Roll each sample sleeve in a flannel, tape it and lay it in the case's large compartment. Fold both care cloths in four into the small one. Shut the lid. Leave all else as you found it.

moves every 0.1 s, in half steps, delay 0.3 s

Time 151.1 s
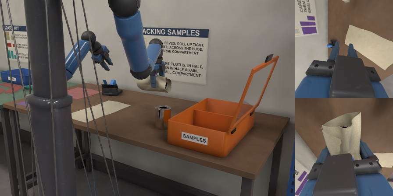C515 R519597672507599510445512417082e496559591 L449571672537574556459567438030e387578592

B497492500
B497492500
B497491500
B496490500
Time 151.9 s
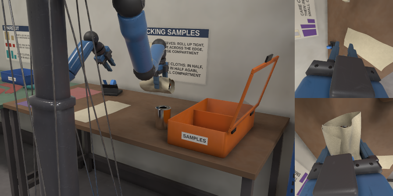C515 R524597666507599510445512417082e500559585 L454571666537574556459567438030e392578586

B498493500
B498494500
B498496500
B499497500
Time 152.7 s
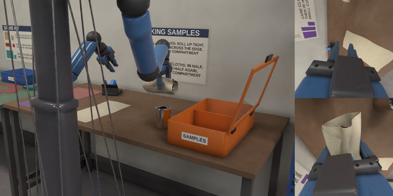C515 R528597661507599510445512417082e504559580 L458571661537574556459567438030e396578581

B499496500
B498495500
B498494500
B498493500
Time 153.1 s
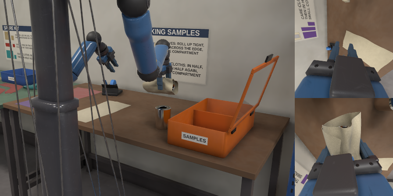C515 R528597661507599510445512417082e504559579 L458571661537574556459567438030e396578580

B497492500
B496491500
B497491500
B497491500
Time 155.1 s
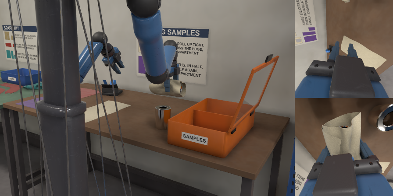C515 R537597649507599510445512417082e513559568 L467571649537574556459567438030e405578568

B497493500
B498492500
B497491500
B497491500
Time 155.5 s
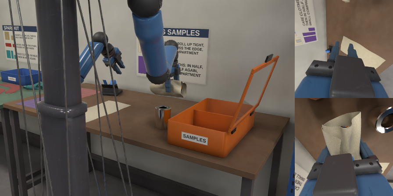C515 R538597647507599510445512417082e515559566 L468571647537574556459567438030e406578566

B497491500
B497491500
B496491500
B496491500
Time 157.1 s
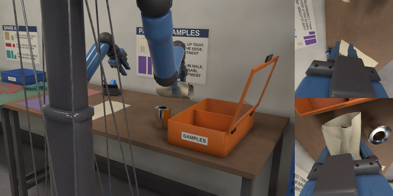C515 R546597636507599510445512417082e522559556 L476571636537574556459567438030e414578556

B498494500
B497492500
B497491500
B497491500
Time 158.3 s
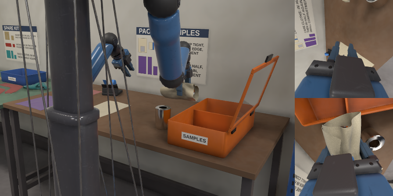C515 R552597629507599510445512417082e528559548 L482571629537574556459567438030e420578548

B498494500
B499496500
B499497500
hold
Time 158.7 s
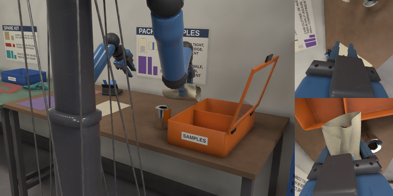C515 R554597626507599510445512417082e530559545 L484571626536574556459567438030e422578545

hold
B500499500
B499497500
B498496500
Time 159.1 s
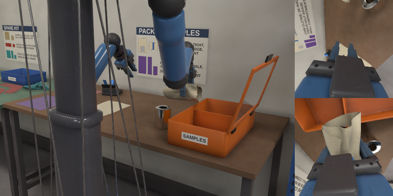C515 R555597624507599510445512417082e531559544 L485571624536574556459567438030e423578544

B498495500
B498494500
B498492500
B497492500
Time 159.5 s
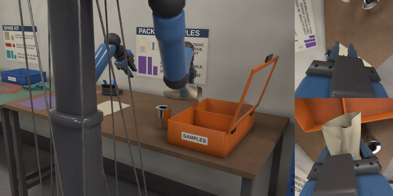C515 R555597624507599510445512417082e532559543 L485571624537574556459567438030e424578543

B497491500
B497491500
B497491500
B496491500
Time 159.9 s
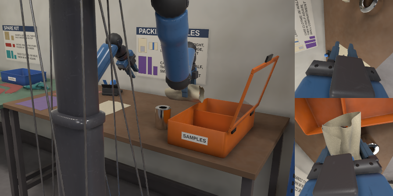C515 R557597621507599510445512417082e534559540 L487571621537574556459567438030e426578541

B496491500
B497491500
B497491500
B497492500
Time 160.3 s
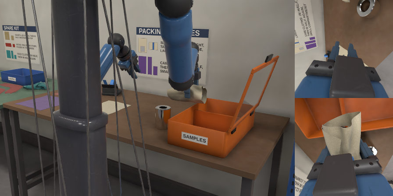C515 R560597618507599510445512417082e536559537 L490571617536574556459567438030e428578537

B498494500
B498495500
B499496500
B499497500
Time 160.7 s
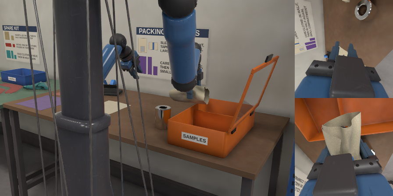C515 R562597614507599510445512417082e539559533 L493571614536574556459567438030e431578534

hold
hold
B500499500
B499497500
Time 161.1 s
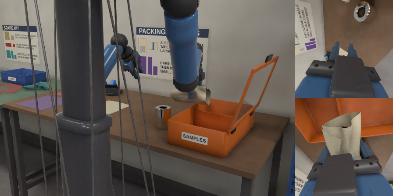C515 R564597613507599510445512417082e540559532 L494571613537574556459567438030e432578532

B498495500
B498494500
B498493500
B497493500
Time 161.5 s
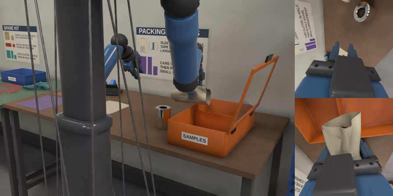C515 R564597612507599510445512417082e541559531 L494571612537574556459567438030e432578532

B497492500
B497491500
B497491500
B496491500
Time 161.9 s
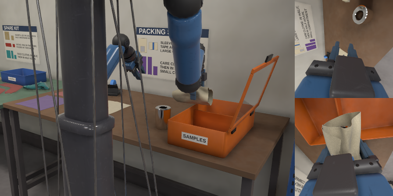C515 R566597610507599510445512417082e542559529 L496571610536574556459567438030e434578529

B496490500
B497490500
B497491500
B497492500
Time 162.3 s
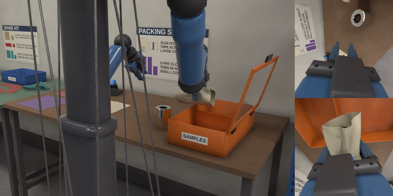C515 R568597606507599510445512417082e545559525 L498571606537574556459567438030e437578526

B498493500
B498494500
B498495500
B498496500
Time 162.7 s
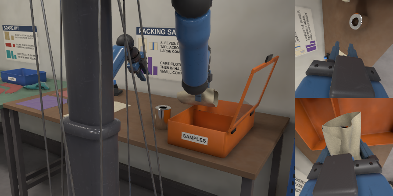C515 R571597603507599510445512417082e548559522 L501571603536574556459567438030e439578522

hold
B500499500
B500498500
B499496500
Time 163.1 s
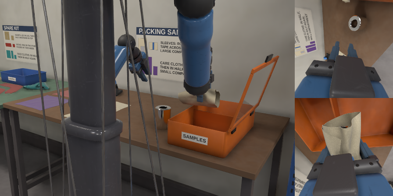C515 R573597601507599510445512417082e549559520 L503571601536574556459567438030e441578520

B498496500
hold
hold
hold
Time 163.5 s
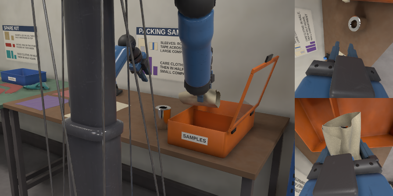C515 R573597600507599510445512417082e550559519 L503571600537574556459567438030e441578520

hold
hold
hold
hold
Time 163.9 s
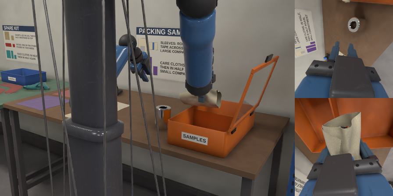C515 R574597599507599510445512417082e550559519 L504571599536574556459567438030e442578519

hold
hold
hold
R500492494
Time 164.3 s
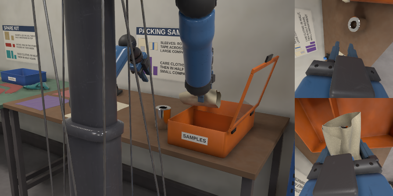C515 R573597600507599510445512417082e550559519 L504571600537574556459567438030e442578519

R516492467
R532494438
R537496428498500502500
R532496436
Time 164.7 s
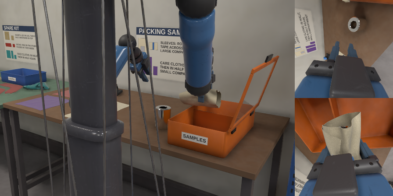C515 R574597599507599510445512417082e550560518 L504571599537574556459567438030e442578519

R525498453
R516504469
R507520480496500502500
R503540486494500504500
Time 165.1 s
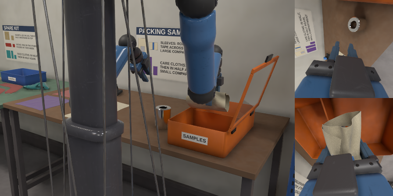C515 R581598586506599509445511417082e552565509 L504571599537574556459567438030e442578519

R501558490494500504500
R501568492496500504500
R500566496
R500560498
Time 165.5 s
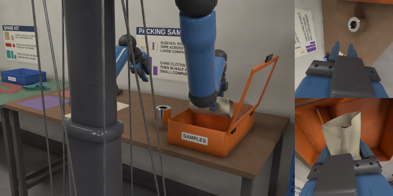C515 R584604581505600506445508417082e552567505 L503571599537574556459567438030e442578519

R500554498
R498548498
R498534500
R498522500
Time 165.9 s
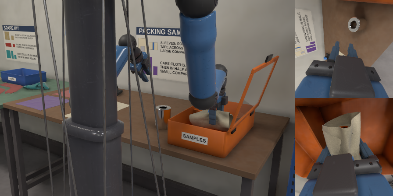C515 R584621580503600504445505417082e552568503 L504571599536574556459567438030e442578519

R498508498
hold
R498506498
hold
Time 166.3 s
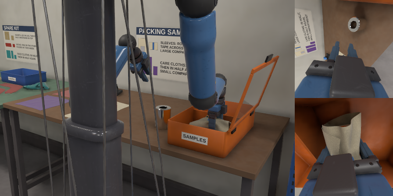C515 R584630580503600504445506417082e552568503 L503571599537574556459567438030e442578519

hold
hold
R498504498498500500510
R498500498498500500512
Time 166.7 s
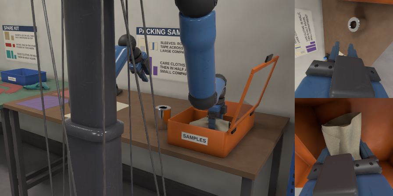C515 R584630580503600505445506417082e552568503 L503571599537574556459567438030e442578519

R498498498
hold
hold
hold
hold
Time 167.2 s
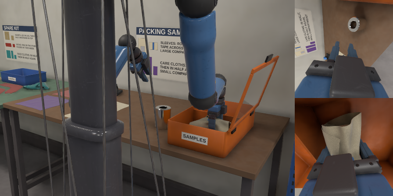C515 R584630580504600504445505417082e552568504 L503571599537574556459567438030e442578519

hold
R502498500
R500488500
R500460498
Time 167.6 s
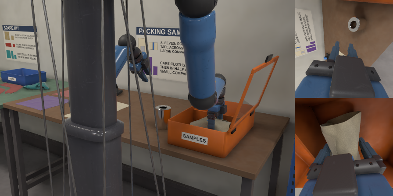C515 R584630580503600504445505417094e552568504 L503571599537574556459567438030e442578519

R498434496
R496420496
R494418496502500498500
R492416497508492493500
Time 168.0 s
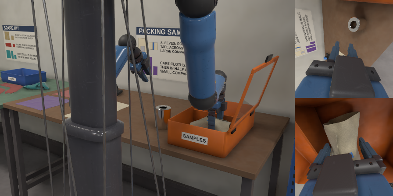C515 R584624580503600504445505417094e552568503 L503571599537574556459567438030e442578519

R488416499517482485500
R478414501521478481500
R472418500521478481500
R480448501513486489500
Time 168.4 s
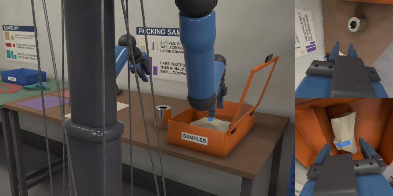C515 R583605579508599510449512415094e551569502 L503571599537574556459567438030e442578519

R494484502
hold
hold
hold
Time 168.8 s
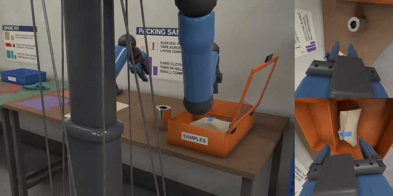C515 R578591579516596523462528412094e547571498 L503571599537574556459567438030e442578519

hold
B500502500
B501506500
B502512500
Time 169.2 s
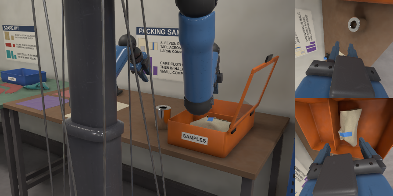C515 R579592579516596523462527412094e547571498 L504571599537574556459567438030e442578519

B502519500
B503526500
B504532500
B505537500
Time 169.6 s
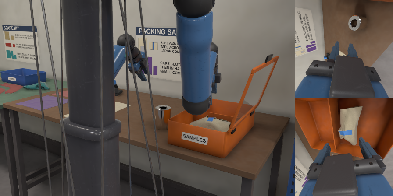C515 R576591581516596523462527412094e545571500 L501571601536574556459567438030e440578521

B505542500
B506546500
B506550500
B507554501
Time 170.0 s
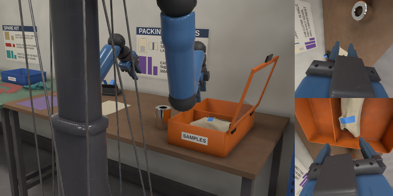C515 R564591591516596523462527412094e535571509 L489571611536574556459567438030e429578530

B507558501
B508560500
B508562500
B508563500
